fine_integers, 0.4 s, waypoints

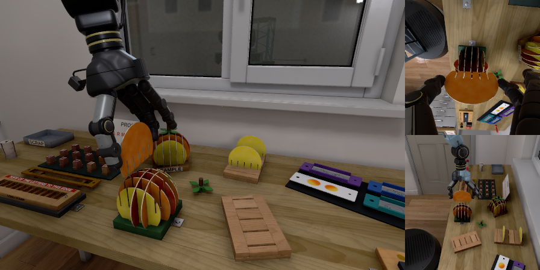R 519 -210 174, -8 -21 -97, 92 -38 0, 117, tips 0 -73 176, 30 111 167, 0 67 178, -30 111 167. Camera 87 -297 344, 93 -10 -34, -11 -99 0
51898,-21013,17429,24988,16657,-2810,11680,0,-7295,17609,3034,11139,16710,0,6715,17808,-3034,11097,16733

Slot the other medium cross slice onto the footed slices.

51691,-20663,16619,25168,16450,-2952,10199,0,-6937,17663,3034,11107,16732,0,6167,17863,-3034,11121,16724
